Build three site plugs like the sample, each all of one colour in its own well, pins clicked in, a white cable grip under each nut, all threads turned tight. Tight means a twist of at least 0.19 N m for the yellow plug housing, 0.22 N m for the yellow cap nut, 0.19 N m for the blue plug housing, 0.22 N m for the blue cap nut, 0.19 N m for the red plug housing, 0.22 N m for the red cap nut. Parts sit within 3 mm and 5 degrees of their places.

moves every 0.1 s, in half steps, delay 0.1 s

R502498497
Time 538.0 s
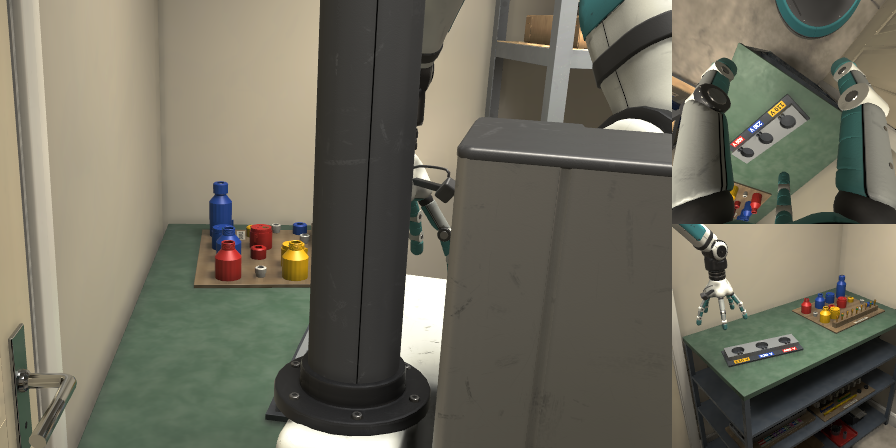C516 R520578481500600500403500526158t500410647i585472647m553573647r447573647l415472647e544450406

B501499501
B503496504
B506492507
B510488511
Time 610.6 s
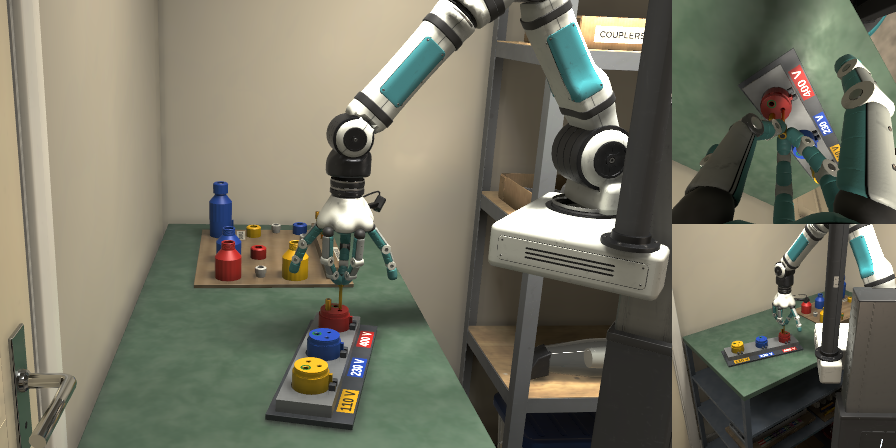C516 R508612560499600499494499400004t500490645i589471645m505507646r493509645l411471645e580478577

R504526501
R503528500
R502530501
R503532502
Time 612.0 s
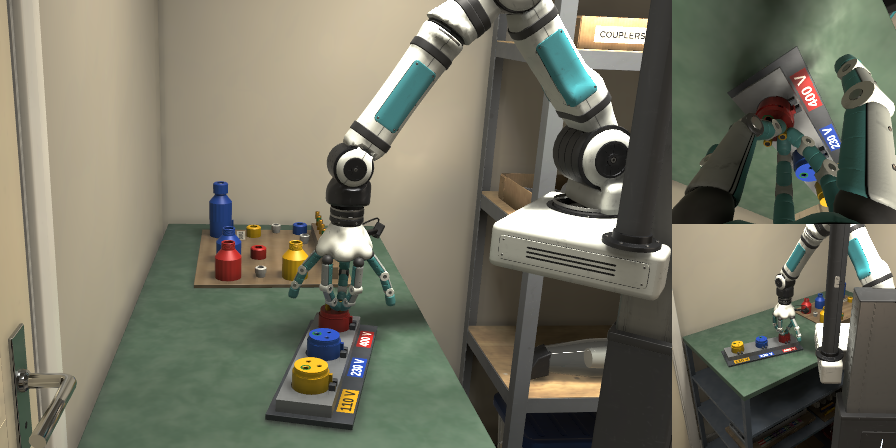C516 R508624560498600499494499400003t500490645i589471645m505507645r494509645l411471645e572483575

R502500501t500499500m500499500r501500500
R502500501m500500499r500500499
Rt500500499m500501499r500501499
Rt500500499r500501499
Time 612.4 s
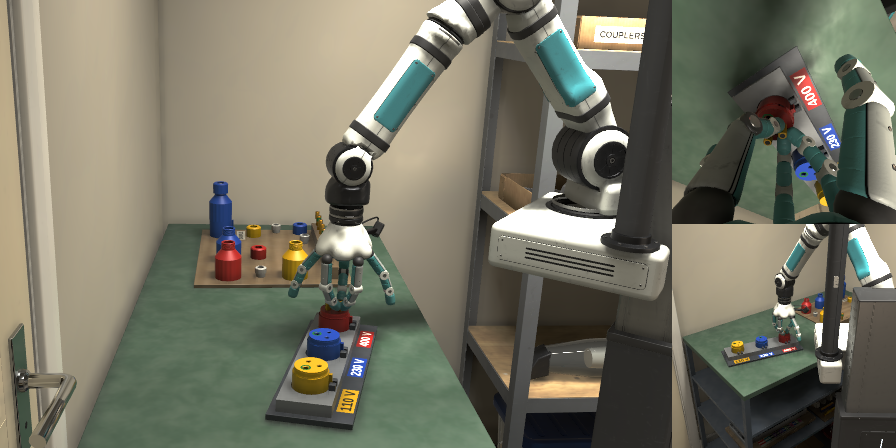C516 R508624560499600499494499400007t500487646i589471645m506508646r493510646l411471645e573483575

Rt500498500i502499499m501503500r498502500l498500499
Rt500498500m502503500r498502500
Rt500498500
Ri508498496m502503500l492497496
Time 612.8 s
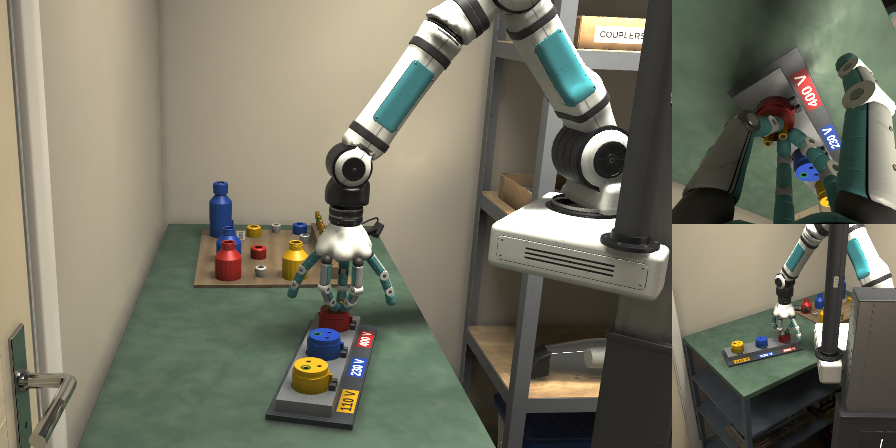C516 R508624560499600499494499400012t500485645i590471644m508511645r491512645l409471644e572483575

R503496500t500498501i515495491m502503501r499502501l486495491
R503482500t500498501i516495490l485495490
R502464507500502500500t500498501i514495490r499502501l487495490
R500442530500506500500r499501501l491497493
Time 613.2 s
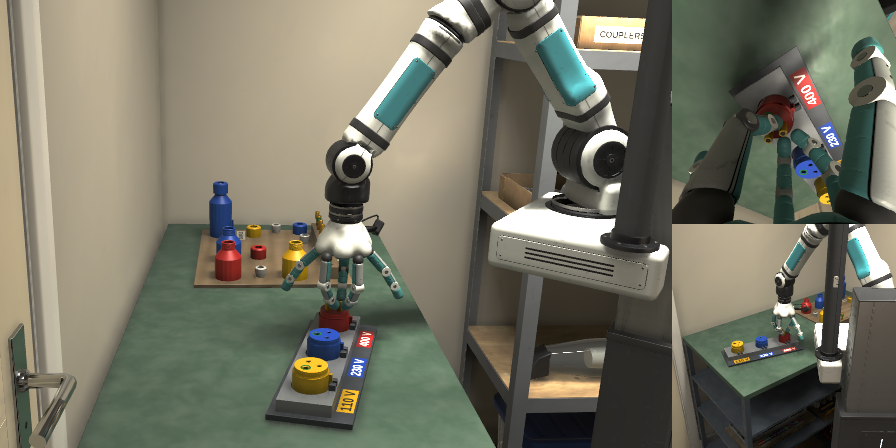C516 R508622560499600499494499400017t500483646i605466636m510514646r490513646l396466636e573483575

R498430559500510500500t500498501i505498495m501501501r499501501
R496444590500518500500i503499497l497499497
R494468612500524500500r499501500l498499498
R493488624501524498500
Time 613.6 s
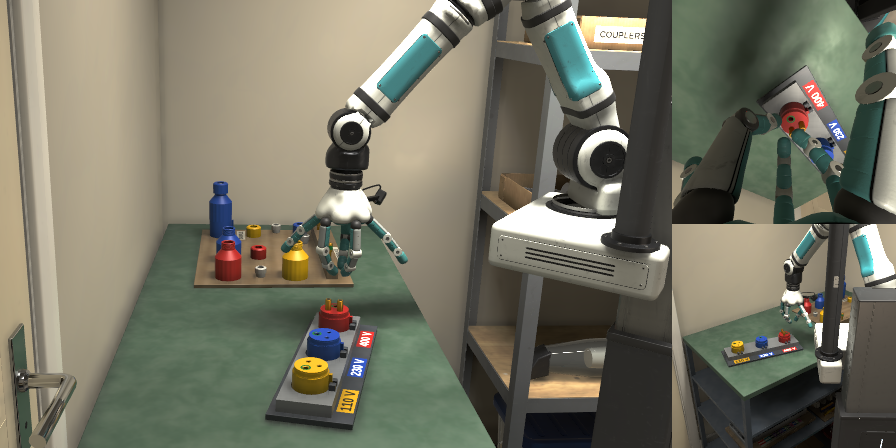C516 R507610574499600499483499401020t500482647i612464630m511515647r490515647l389464630e581478581

R491498627501524498500
R492506628501522498500l499500500
R493510626500522500500
R495512625502522501500
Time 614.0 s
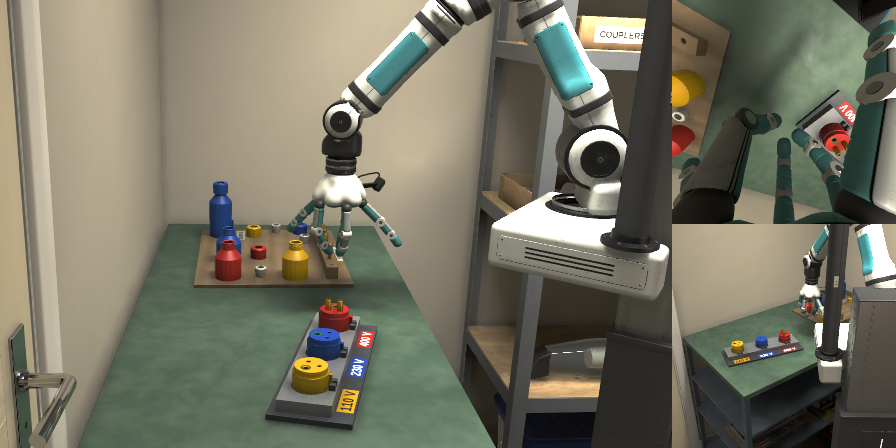C516 R505610601500600499467499406021t500481647i612463629m511515647r489515646l387463629e580478591

R495512625503522500500
R493512626503520500500
R492514625503520500500
R494516619503522500500
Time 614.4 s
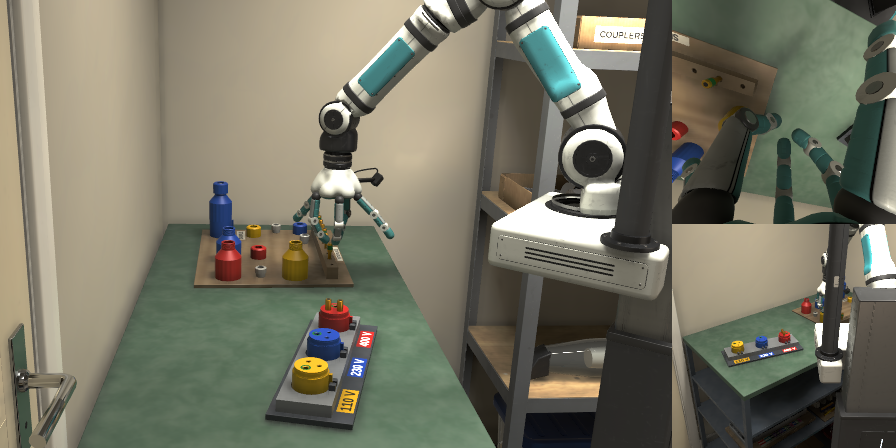C516 R504613628500600499452499412021t500481647i612463629m511515647r489515646l387463629e576482601

R494518612502520501500
R496520593502514501500
R498522572
R499520544502502501500
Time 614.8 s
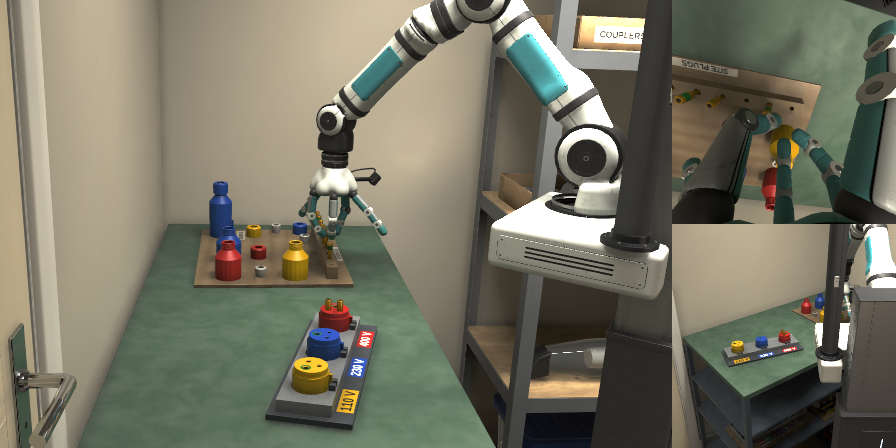C516 R503618650500600499442500419021t500481647i612463629m511515647r489515646l387463629e572488612

R500516523502502501500
R502510507
hold
hold
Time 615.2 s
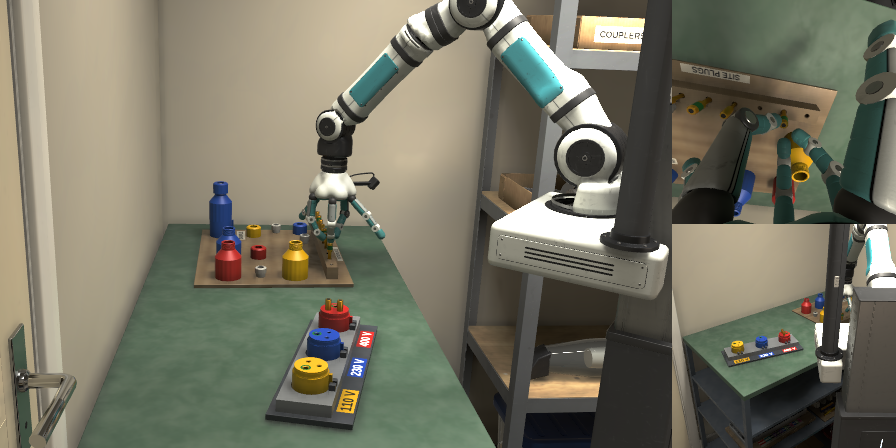C516 R502621654500600500441500419021t500481647i612463629m511515647r489515646l387463629e569491616

hold
hold
R502510501
R502522501t500502500m499498500r501499500
R502524501t500506500m497496500r503496500
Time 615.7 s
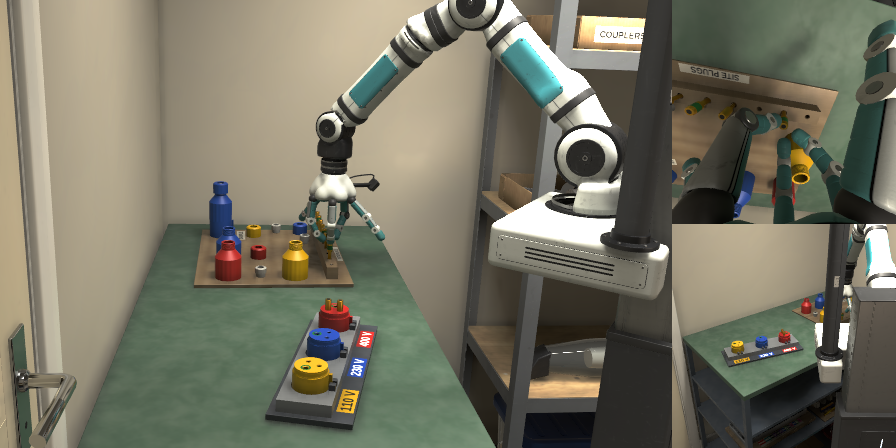C516 R502623654500600500441500419021t500481647i612463629m511515647r489515646l387463629e569491616

R503518500m497496500
R503510500t500506500m496495500r503496500
Rt500506500m496495500r503496500
Rt500501500m498497500r503496500
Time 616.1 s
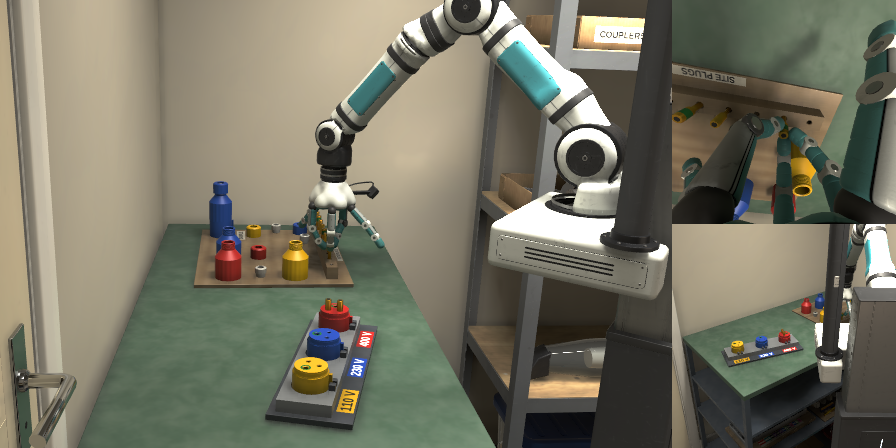C516 R502626654500600500441500419011t500488647i612463629m508511648r492512647l387463629e567494617

Rt500515490i498501502m492488491r508489492l502501501
Rt500529477i495502504m484478480r515479481l504501504
Rt500537465i494502505m479472470r520472471l506502505
Rt500536467i494502505r520473472l506502505
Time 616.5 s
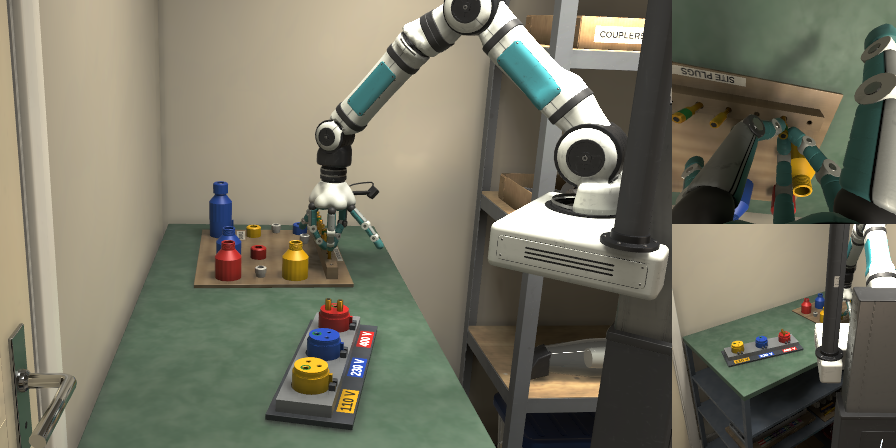C516 R502626654500600500441500419006t500490646i609465632m507508647r493510646l390464631e567494617

Rt500535468i494502505l506502505
R503494500i494502504l506502505
R502480501t500534469i494502504l506502504
R503462500i494502504m479474472l506502504
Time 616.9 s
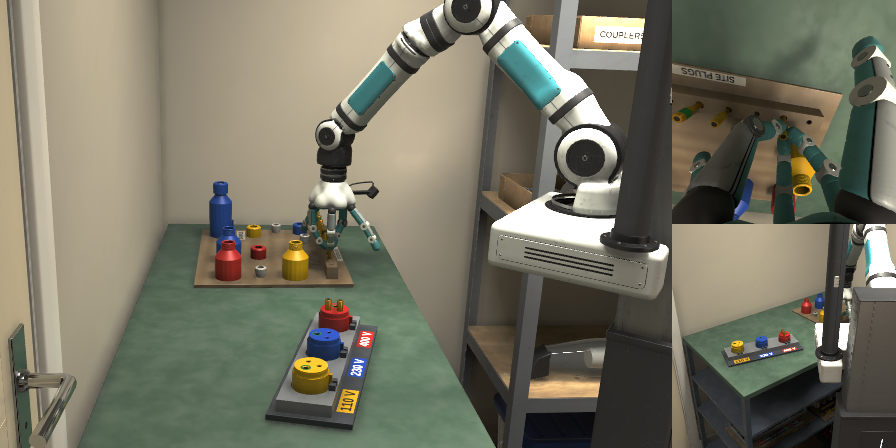C516 R502626654500600500441500419005t500491646i602467638m507508646r493510646l397466637e567493617

R502440497500504500500i493502504l506502504
R503424487500512500500i493502504l507502504
R504420452500526500500i494502504
R508428415500540500500
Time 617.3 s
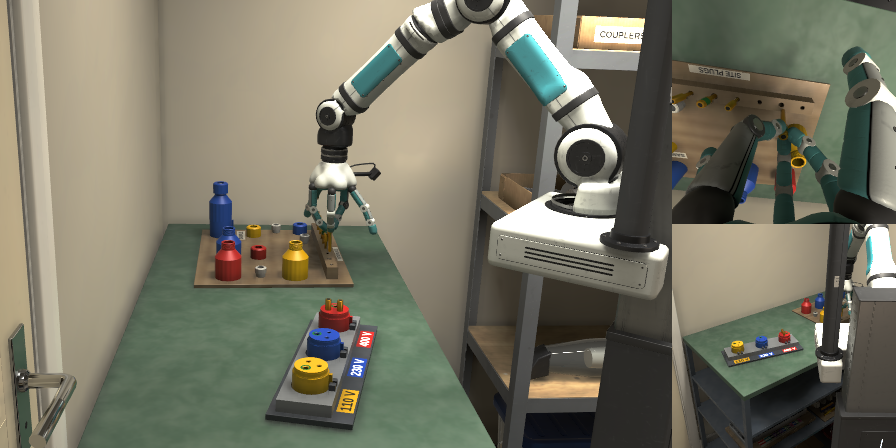C516 R502613652500600500436500423005t500491646i594469642m506508646r493510646l405469642e572488614

R508450388500556500500i495502502r520472472l504501502
R510472376498566499500
R509488373498566499500
R508496372498562499500
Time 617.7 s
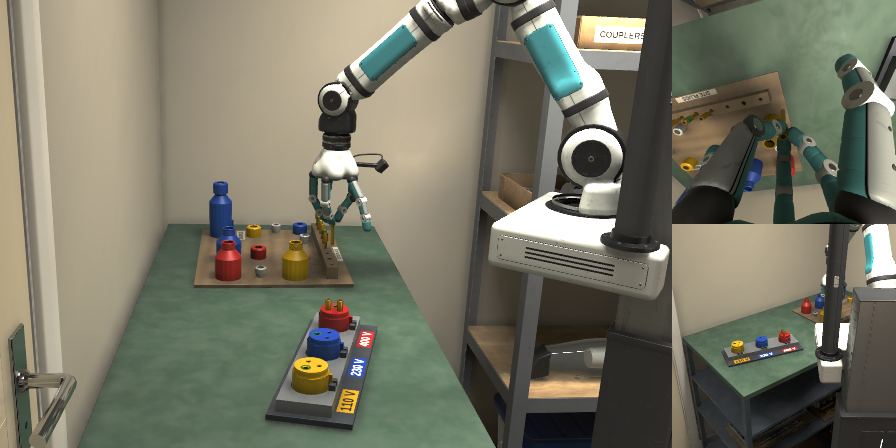C516 R503604628500600501410500455005t500491646i589471645m506508646r493510646l409470644e579480602

R509500371499558502500r520472471l502501501
R510502369499558502500
R510502369499558502500
R509504371497560500500
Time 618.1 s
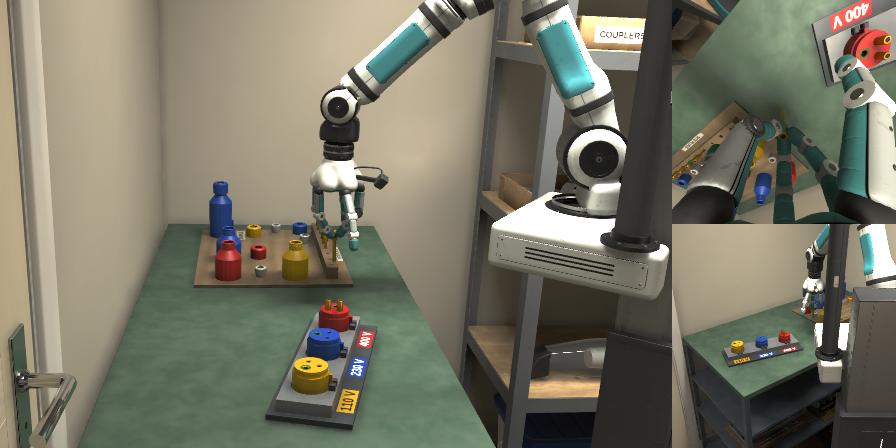C516 R504604600500600501400500497005t500491646i589471645m506508646r493510646l410471645e583477592

R510506376497560500500
R509510383498556499500
R507516399498540499500
R504518422499522502500
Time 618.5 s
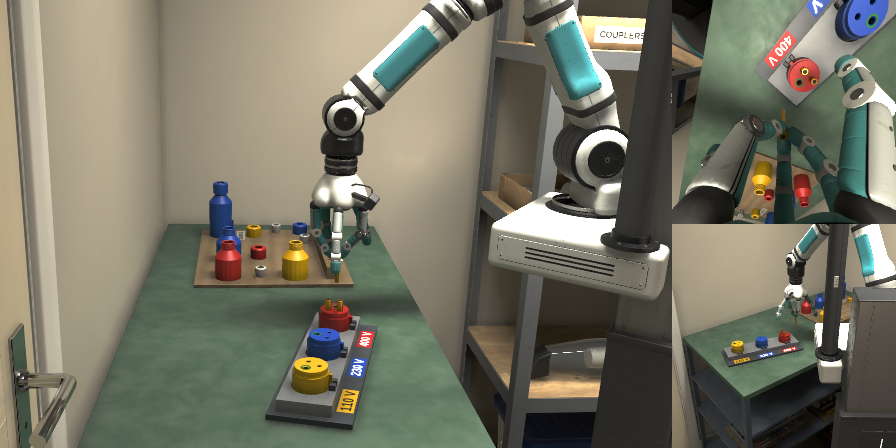C516 R505606574501600501407500538005t500491646i589471645m506508646r493510646l411471645e583477583

R504518452499510502500
R506516476497504500500
R503510492
hold
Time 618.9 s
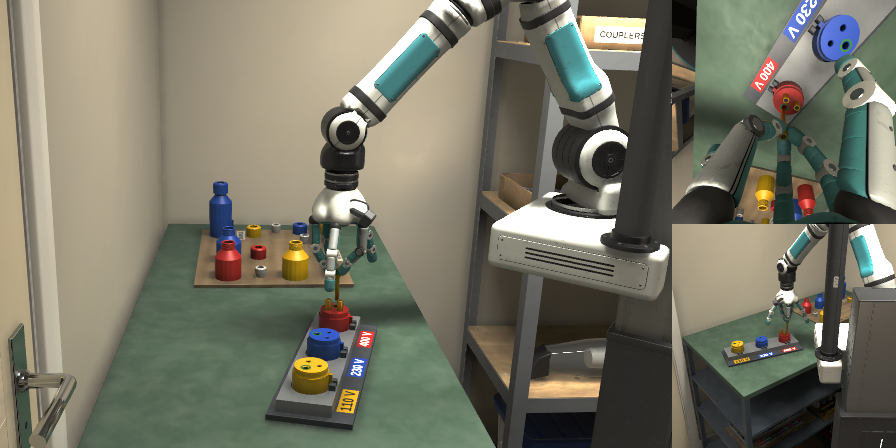C516 R506610565500600500410500544005t500491646i589471645m506508646r493510646l411471645e580478579

hold
hold
hold
R504502498504500505500t500533470m478474471
R504506495508500509500
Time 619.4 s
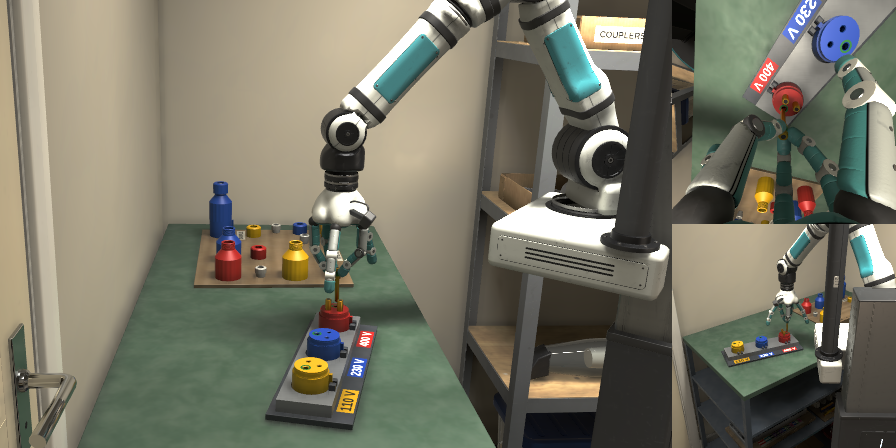C516 R505610565500600500410500544005t500491646i589471645m506508646r493510646l411471645e580478578

R505512496
R503518500
R502524501
R502528501
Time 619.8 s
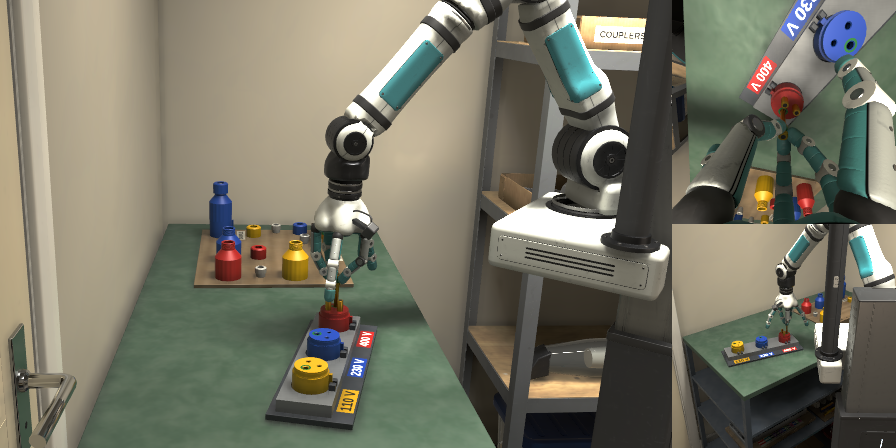C516 R506614564497600504410495544005t500490646i589471645m506508646r493510646l411471645e579479577

R502532501
R503534500
R503534500
R504536501
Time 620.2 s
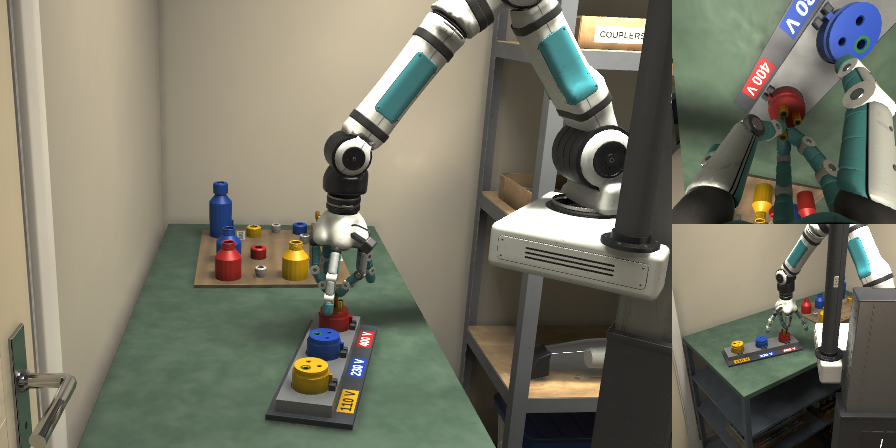C516 R505620564496600504410495544005t500491645i589471645m506508646r492510646l411471645e575481576

R503534502
R503528502t500533471r521472470
R503518500t500534469m481473472r520473473
hold
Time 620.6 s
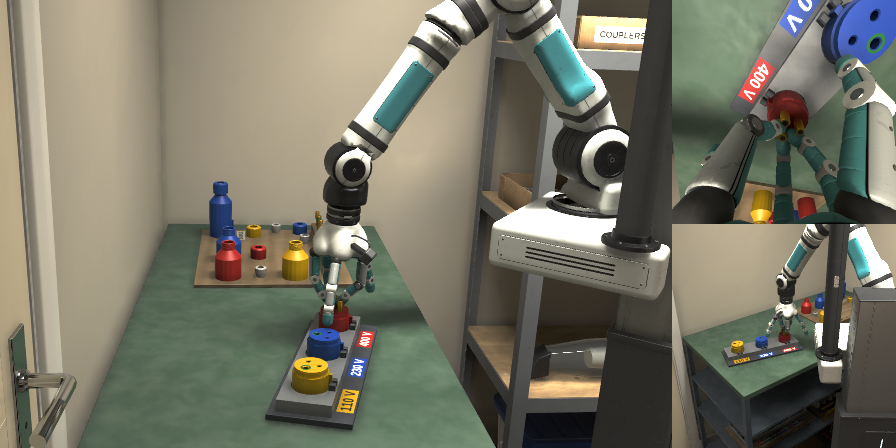C516 R505624564496600504410495544005t500491645i589471645m505508646r492510646l411471645e572483576

hold
R502508501t500527478m485479480r516479481
R503500502t500510494m494492495r506492495
R502498504t500499500m499500500r500499500
R502500507m500500499r499500500
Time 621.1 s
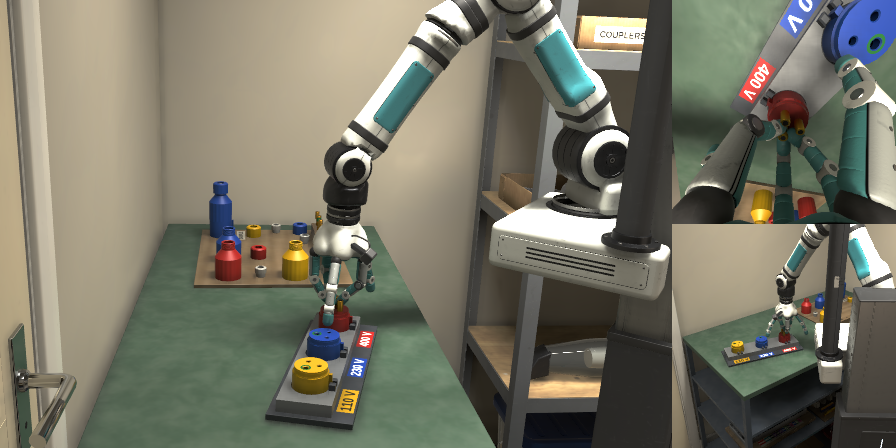C516 R506624564496600504410495544006t500491645i589471645m506509646r492511646l411471645e572483576

R502500507t500500499m500500499
Rt500500499m500500499r500501499
Rt500498500i504499498m502503500r499503500l496499498
Rt500496500m503505500r497504500
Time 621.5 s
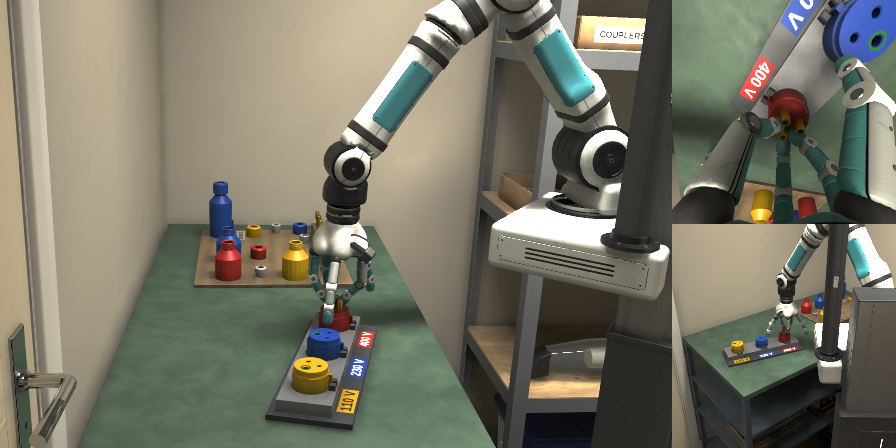C516 R505624565496600504410495544010t500488645i589471645m507510646r491512646l411471645e572483576

R503498502t500496500m503505500r498503500
Ri502499499m502502500r499501500
R502494501i509497495l490496494
R502482501t500498501i515495491m501500501l487496492
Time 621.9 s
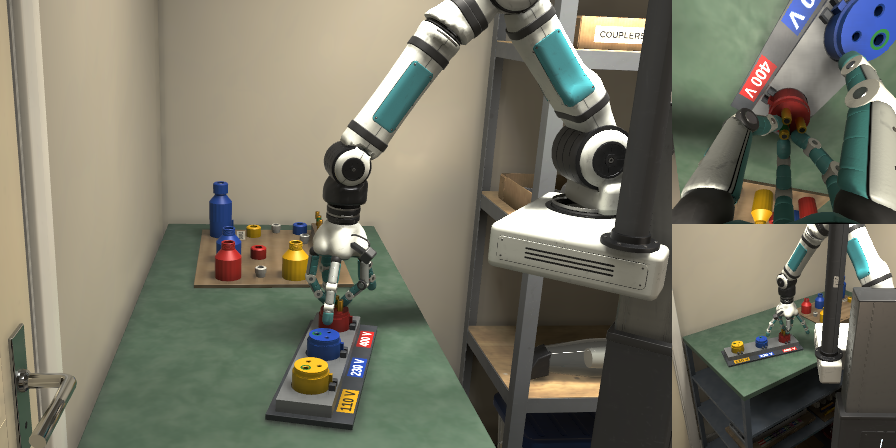C516 R506624565497600504410495544019t500484645i592470643m510515646r489515646l407470644e572483576

R502466507l487496491
R502448534500498500500i509497494l490497492
R499438567500496500500i507497494r500500501l492497493
R496450600500492500500i506498495
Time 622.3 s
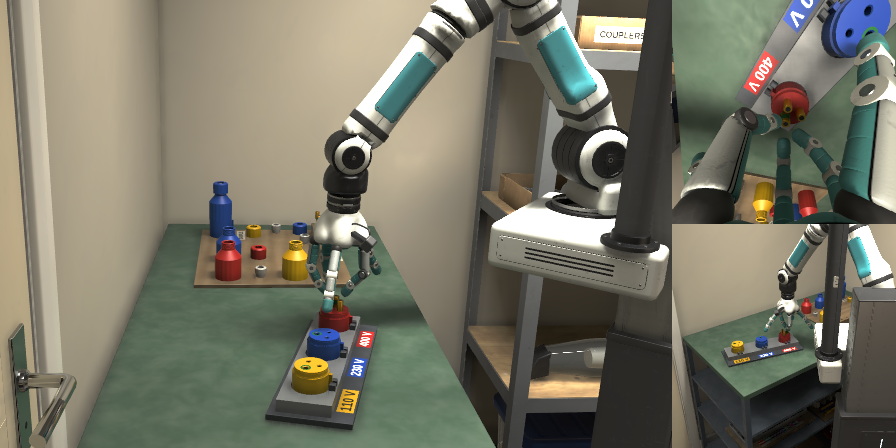C516 R505618568496600504410495543021t500482646i607466634m511515647r489515646l393465635e576480578

R492470618500490497500
R492486625500488497500l498500498
R491494627498488499500l499500499
R495500628501490498500
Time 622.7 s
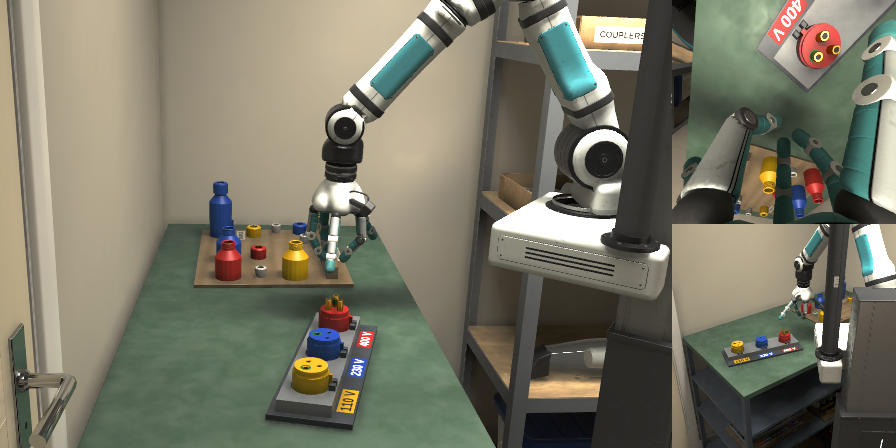C516 R504610591497600503407496537021t500482646i613463629m511515647r489515647l388464630e580478588

R495502628501492498500
R493502626501490498500
R493500626500490500500
R495502628500490500500
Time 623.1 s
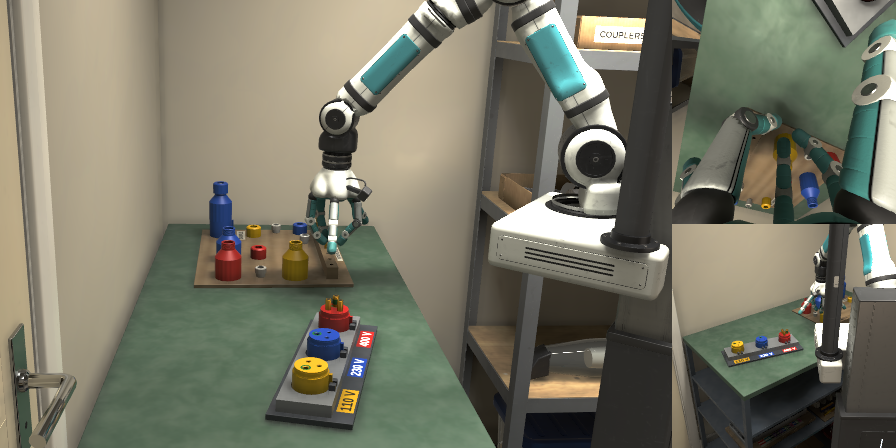C516 R503611618498600501405498530021t500482646i613463629m511515647r489515647l388464629e577480598

R493502626501490498500
R493504626501490498500
R493506626500490500500
R494512622500490500500
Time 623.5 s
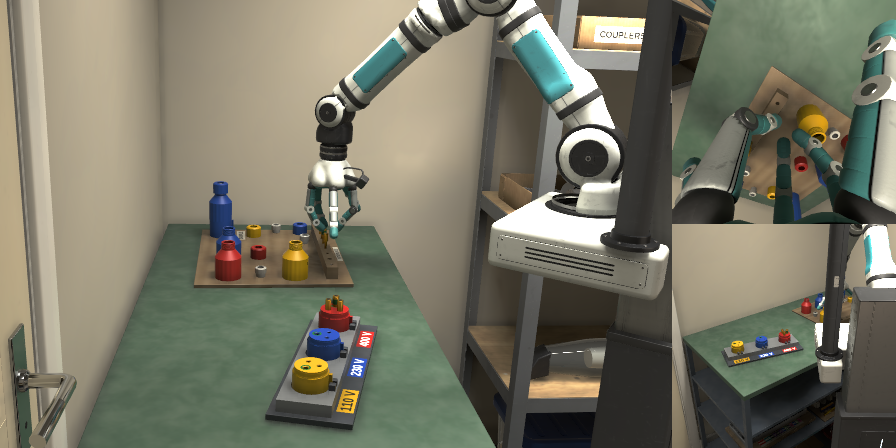C516 R501612645499600501403499523021t500482646i613463629m511515647r489515647l388464629e573486610

R494518612501492498500
R496526590501494498500
R499530567
R501528538502498501500
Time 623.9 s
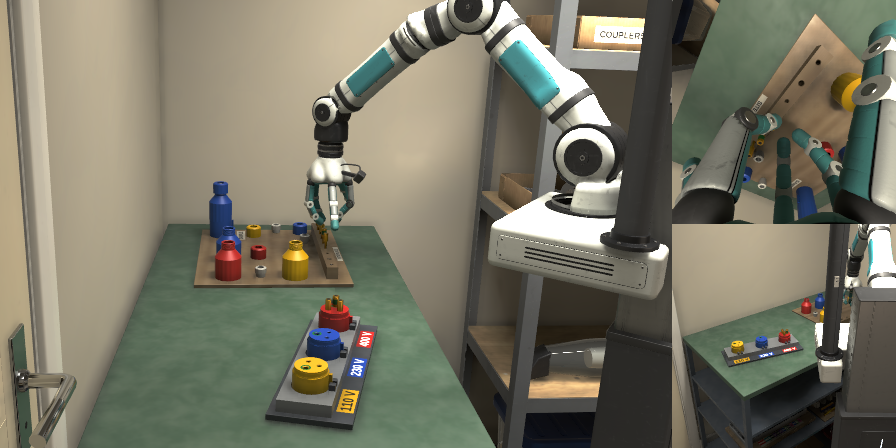C516 R500616669500600500401500517021t500482646i613463629m511515647r489515647l388464629e569494622

R501520516
R502510504
hold
hold
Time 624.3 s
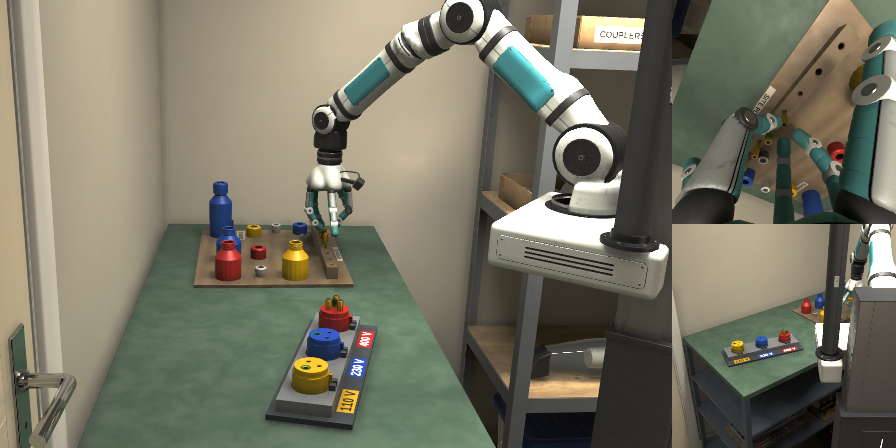C516 R500621674500600500401500516021t500482646i613463629m511515647r489515647l388464629e567498626

hold
hold
R501512498
R500524497t500501501m499498500r502498500
R501526498t500504501m497496500r504496500
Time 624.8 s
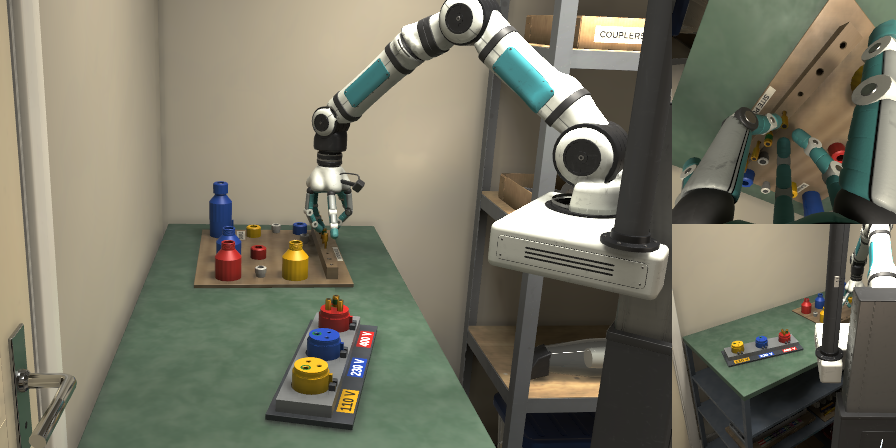C516 R500623674500600500401500516021t500482646i613463629m511515647r489515647l388464629e567499626

R503518500t500505500m497496500r504495500
R503510500t500506500m496496500r504495500
Rt500506499m496495499r504495499
Rt500506499r504494499
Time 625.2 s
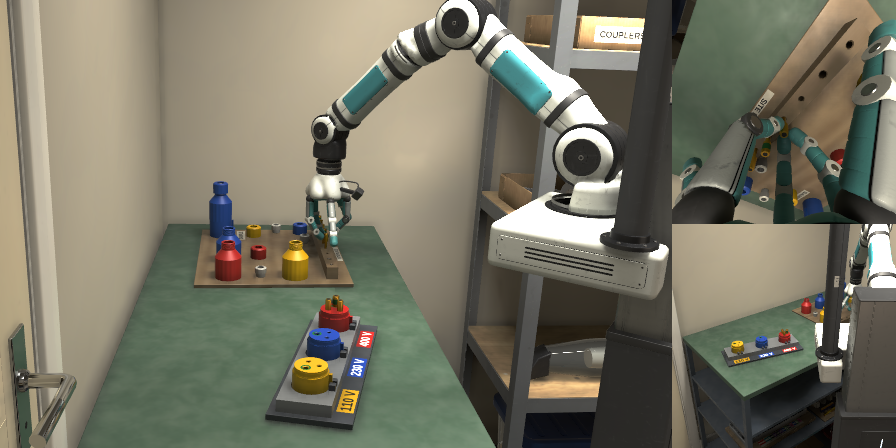C516 R499626674500600500401500516010t500487647i613463629m508511647r493510648l388464629e565501627

Rt500507496m496494496r505493496
Rt500522484i497501502m488483486r513482485l504501504
Rt500534471i494502505m481474475r519473473l506502505
Rt500536466i494502505m479472471r521471469l506502505
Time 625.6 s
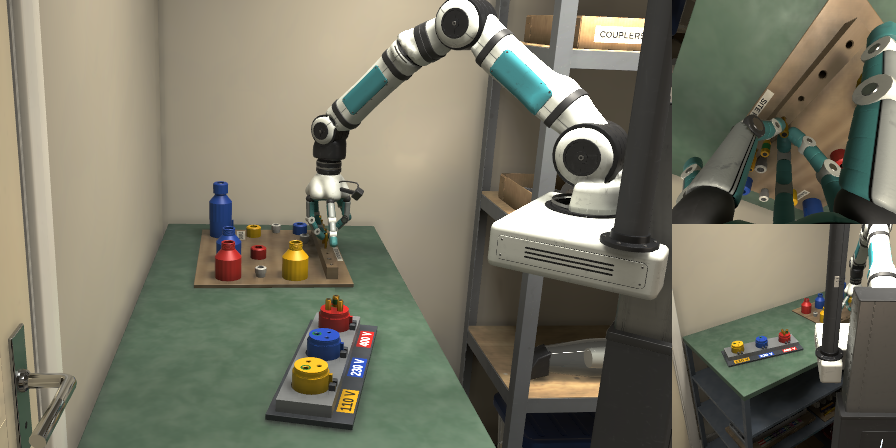C516 R499626674500600500401500516005t500489646i611464631m507509646r494508647l389464631e565501627

Rt500535467i494502505r520472470l506502505
R503494500t500535468i494502505l506502505
R503480500i494502505l506502505
R503462500t500534469i494502504l506502504
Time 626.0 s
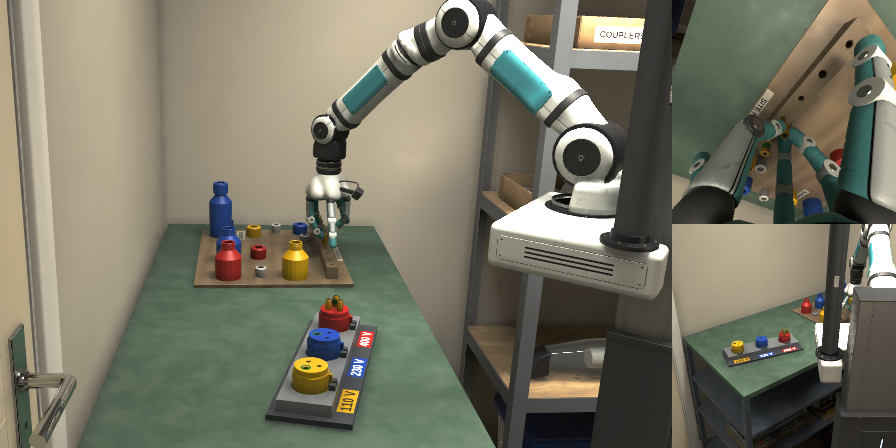C516 R499626674500600500401500516004t500491645i604466637m506509646r495508647l396466637e565501627

R504440495i494502504l505501503
R504424485i494502504l503501502
R504418452i494502503l504501503
R504426417498500499500
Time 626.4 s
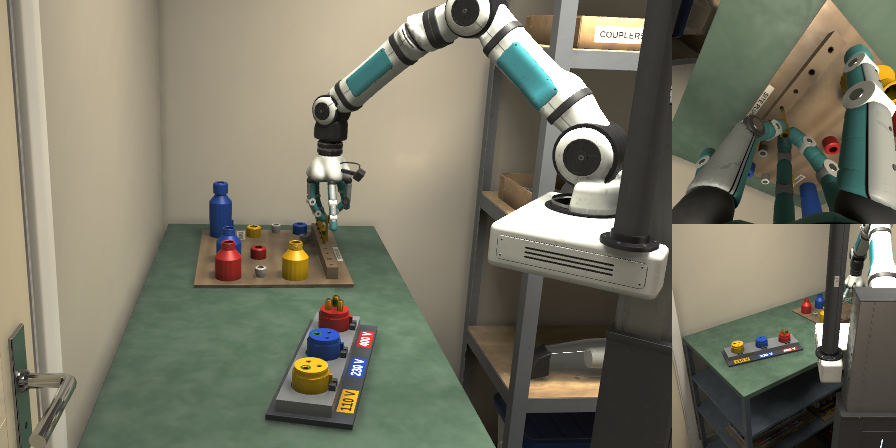C516 R500613672500600501401500516004t500491645i597469642m506509646r495508647l402468641e569495623

R506446388l501501501
R505468375i496501502l497499498
R506484371
R506492371
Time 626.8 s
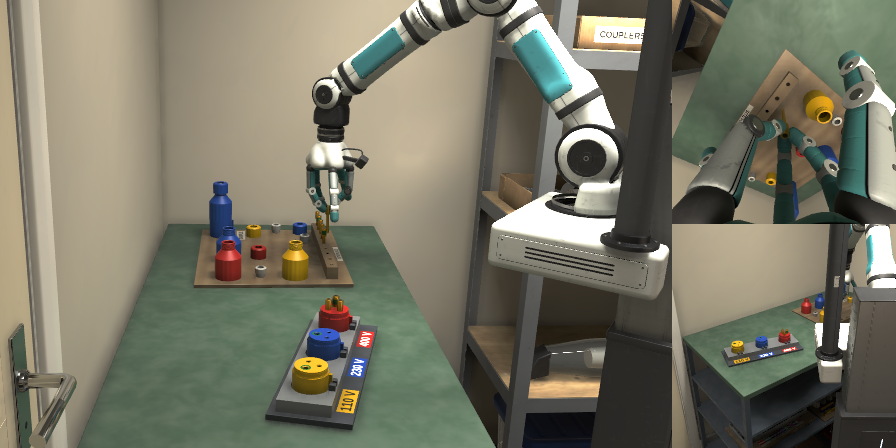C516 R500603648500600500401500516004t500491645i592470644m506509646r495508647l402468642e575485611

R506496371
R508496372
R508496372
R507496369
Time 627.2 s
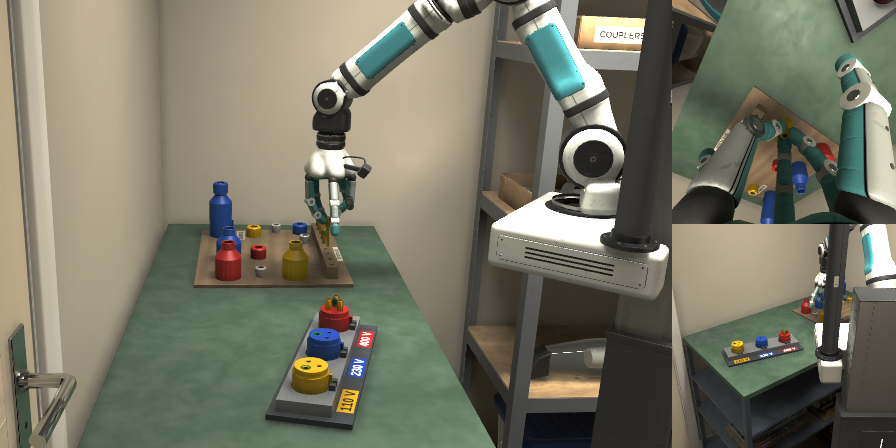C516 R500602620500600501401500516004t500491645i590471645m506509646r495508647l401468640e579479599

R506498371
R506498371
R506496371
R507496369
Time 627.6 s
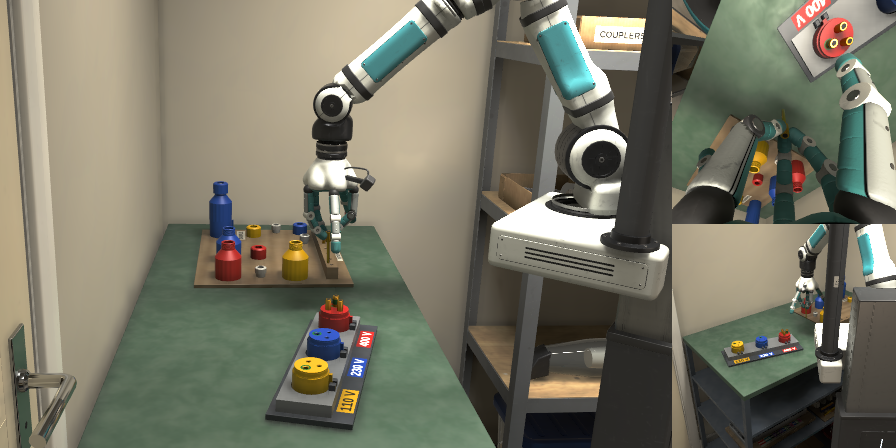C516 R501602592500600501401500516004t500491645i590471645m506509646r495508647l401468640e581477589

R506498371
R506498371
R506498371
R508502372
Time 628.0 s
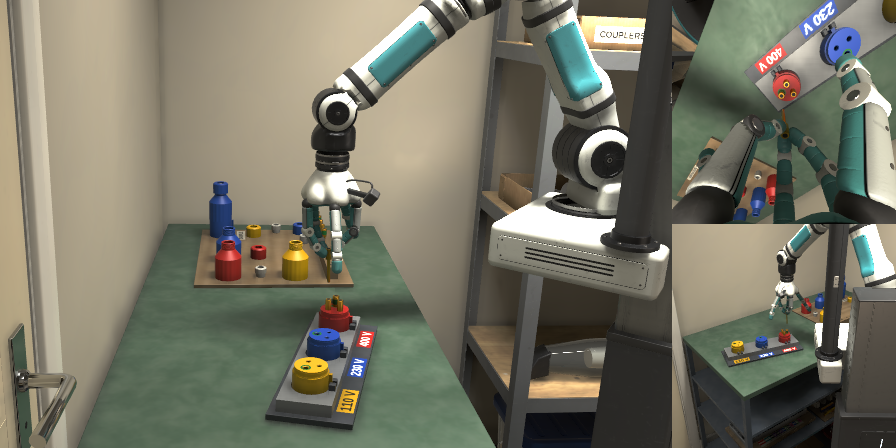C516 R501602564500600501401500516004t500491645i590471645m506509646r495508647l401468640e581477580

R507506376
R506514384
R505522402499500502500
R505528428
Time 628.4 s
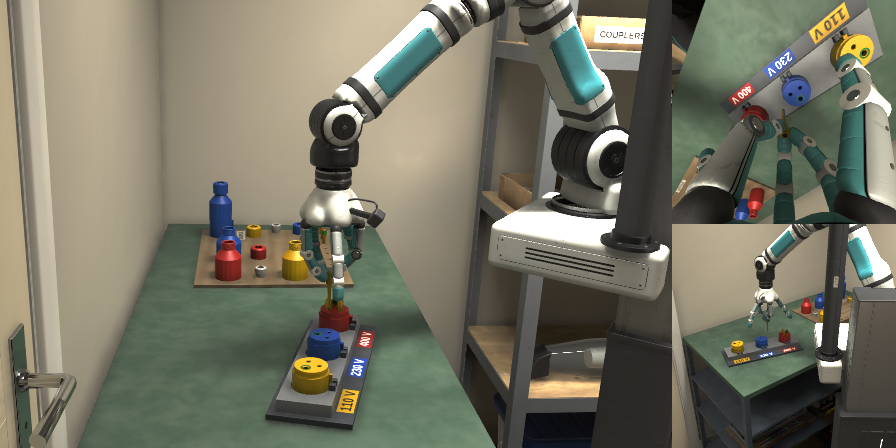C516 R502605538500600501401500516004t500491645i590471645m506509646r495508647l401468640e579480570

R503526460t501533470m479472470r519471470
R502520484
R502512497
hold
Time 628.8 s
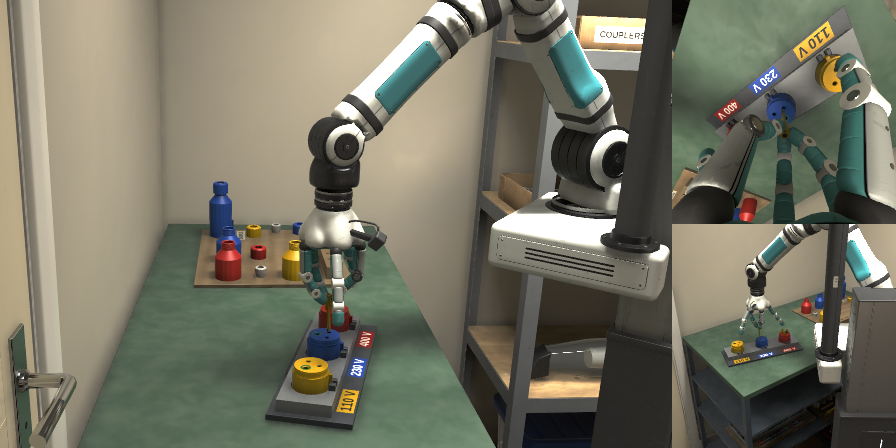C516 R502610530500600501401500516004t500490646i590471645m506509646r495508647l401468640e575484564

hold
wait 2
R502502504499500504500
R502506507498500509500
R504512505
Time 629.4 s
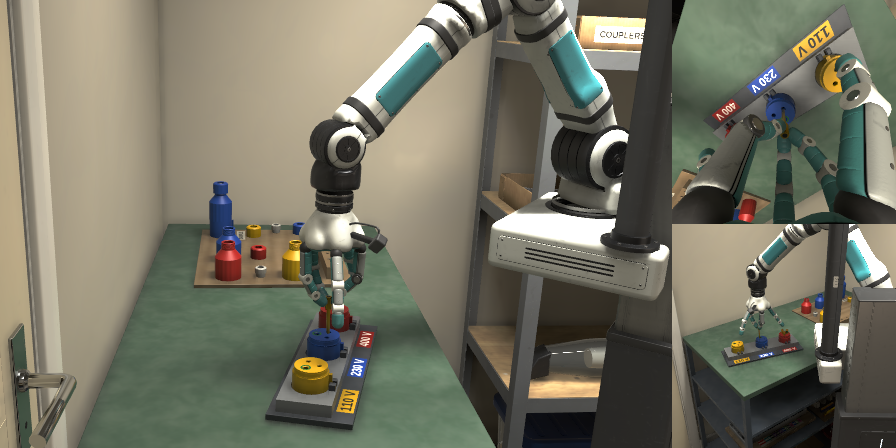C516 R502611530498600500401498516004t500490646i590471645m506509646r495508647l401468640e575484564

R503518502499500504500
R502526501
R502530501
R502532501
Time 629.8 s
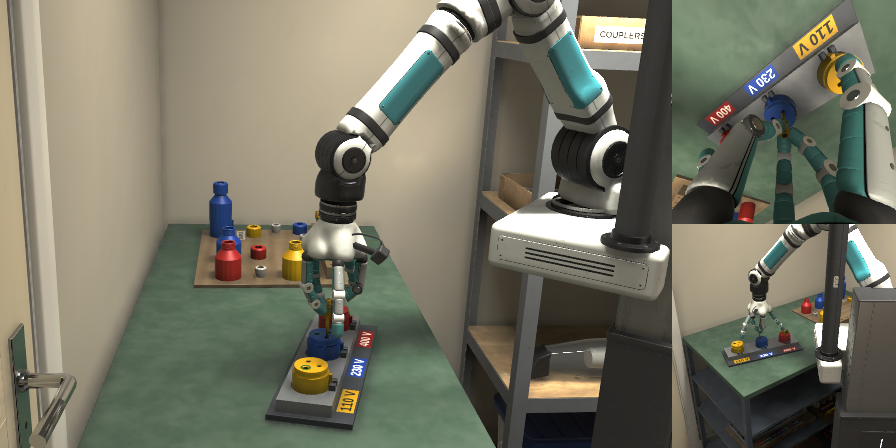C516 R502616531495600500401495516004t500490646i590471645m506509646r495508647l401468640e574484564

R502532501
R503536502
R503538502
R503540502t500535469m480473472r520472471
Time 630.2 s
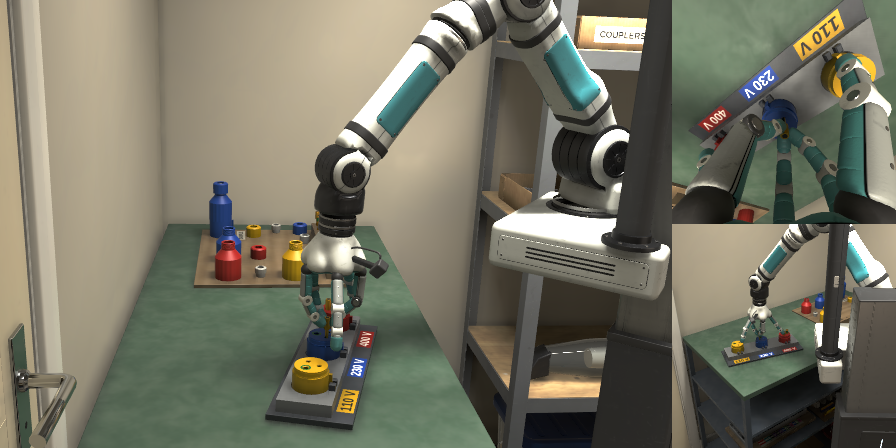C516 R502621531495600499401495516004t500490645i590471645m506509646r495508646l401468640e572487563

R504532501
R504520501
hold
hold
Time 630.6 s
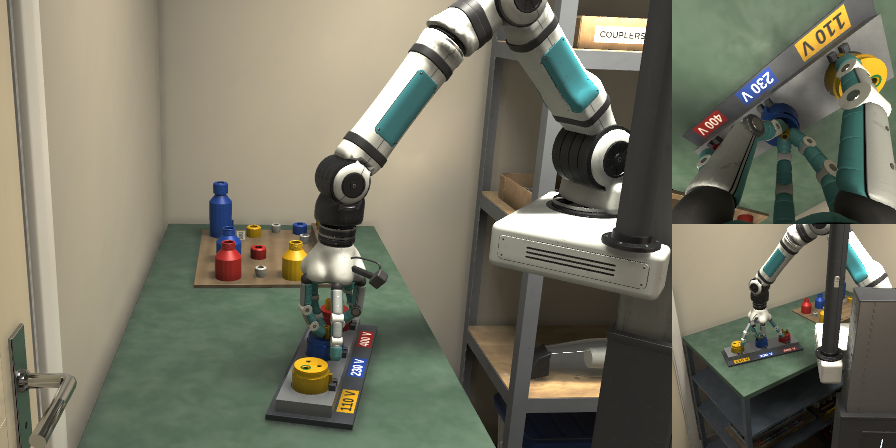C516 R502624531494600499401495516004t500491645i590471645m506509646r495508646l401468640e569489562

R503508502t500519486m489484488r511484487
R502500504t500501500m500499500r500499500
R500498503t500499500m500501500r500501500
hold
R503500502t500500499m500500499r500500499
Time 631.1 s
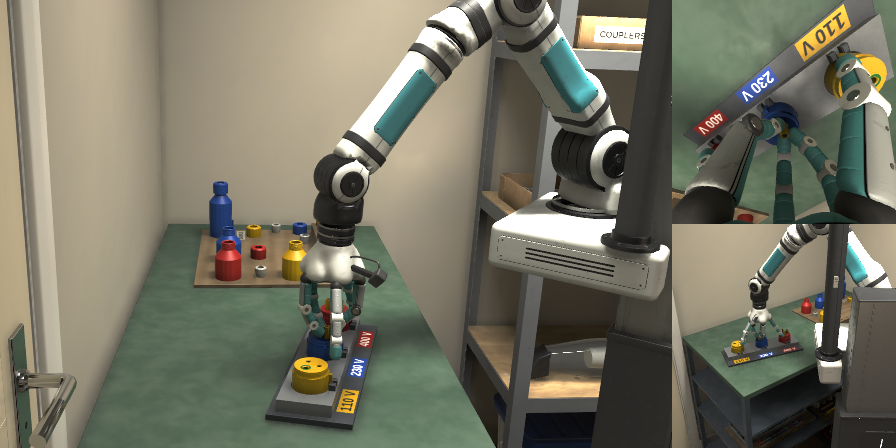C516 R502624531495600500401495516007t500488646i590471645m507510647r494509647l401468640e570489562

Rt500500499m500500499r500500499
Rt500496499i502500499m502503499r497504499l499500499
Rt500494500i512496493m503504500r496506500l494498495
Rt500494501i513496492m503505500r496505500l491497493
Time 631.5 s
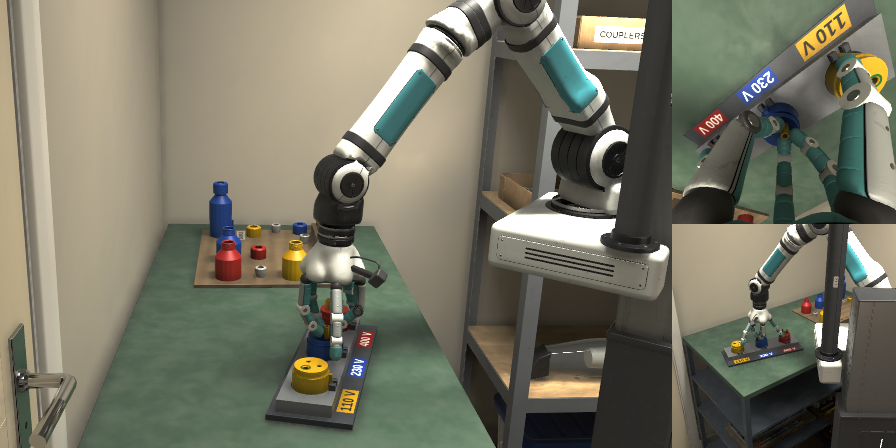C516 R502624531495600499401495516012t500486645i590471645m508512646r492511646l401468641e570488562

Rt500498502i513496492m502502501r498502501l491497493
R502496501t500500501i512496491
R502484501i510497492l493498493
R502472507i507498494l494498494
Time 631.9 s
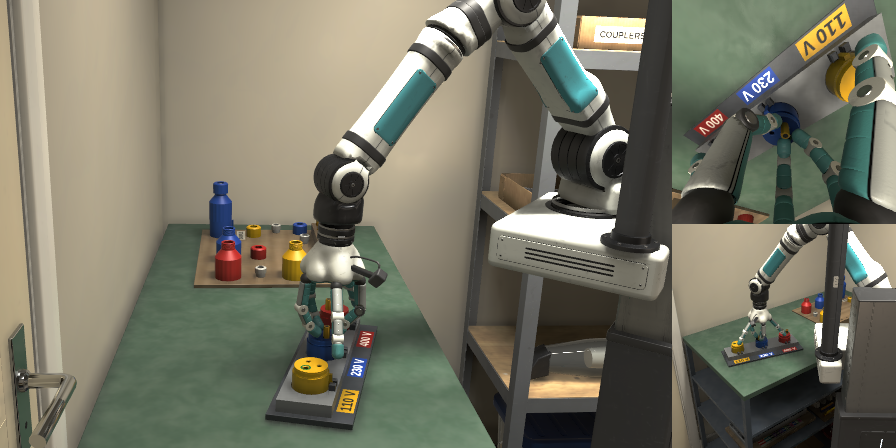C516 R502624531495600500401495516020t500482647i607465634m511515647r489515647l393465634e570488562

R500466536
R500468568t500499500i502499498r500501500
R499476600
R495484618500500497500
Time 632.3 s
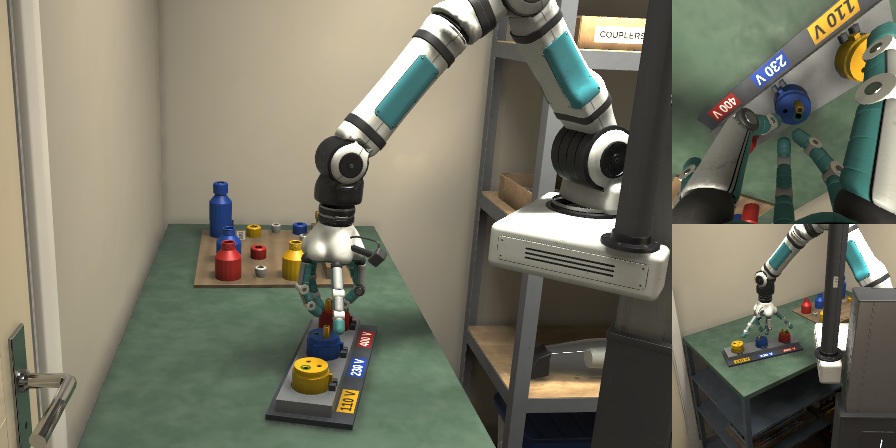C516 R502617541495600499401495516020t500482647i612464630m511515647r489515647l388464629e573485567

R495492625
R496496626501502498500
R497496624
R499498626
